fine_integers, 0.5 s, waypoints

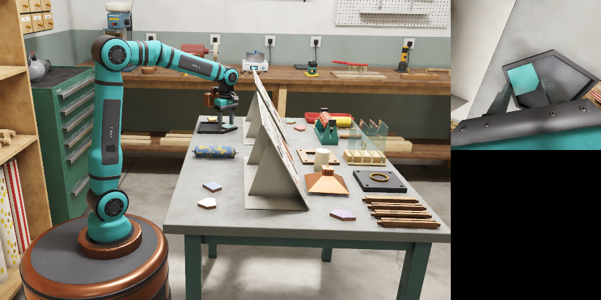R 635 172 31, 0 0 -100, -92 -38 0, 61. Base. Camera 1 -1573 600, 32 88 -36, 94 -34 2
63486,17216,3109,26113,-17457,-27,6063,0,0,0

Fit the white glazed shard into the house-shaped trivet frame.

56996,2741,8833,25020,-18967,77,7463,1,0,0
